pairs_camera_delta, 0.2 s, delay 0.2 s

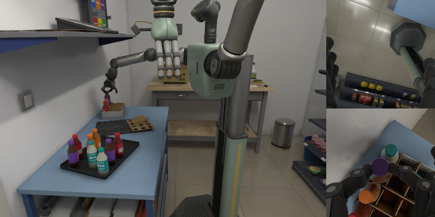R -478 -147 1789, -38 56 74, 80 -21 56, 19, tips 0 -20 144, 23 78 145, 0 17 146, -23 78 145. L 4 -121 645, 1 95 32, -18 -31 93, 126, tips 0 76 145, 23 -74 147, 0 -74 147, -23 -74 147. Base. Camera 636, -1 -95 -32

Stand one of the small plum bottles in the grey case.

R: position x=-2 y=+52 z=+15 rotation rx=+0.0 ry=+0.0 rz=+0.1 grip=-15 thumb thumb_x=+0 thumb_y=+17 thumb_z=-7 index index_x=+0 index_y=+0 index_z=+0 middle middle_x=+0 middle_y=-25 middle_z=-11 ring ring_x=+0 ring_y=+0 ring_z=+0 | L: position x=+0 y=+1 z=+0 rotation rx=+0.1 ry=+0.0 rz=+0.0 | base forward=+0 left=+0 turn_left=+0.0
